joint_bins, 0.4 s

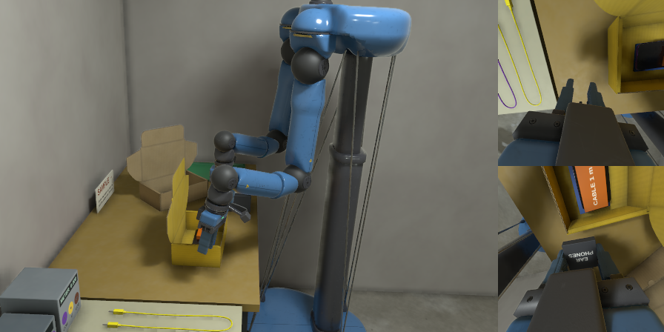R joints -50 8 101 0 -109 -33, 338 85 117, 0 -1 -100, 99 -13 0, 55. L joints 43 -3 113 9 -100 -60, 371 439 124, 22 0 -97, -33 -94 -8, 29. Torso joints 747. Base. Camera 279 1583 798, -2 -94 -34, -100 0 4

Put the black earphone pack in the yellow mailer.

113 180 52 128 152 134 146 128 128 128 128 128 128 79 128 128 128 128
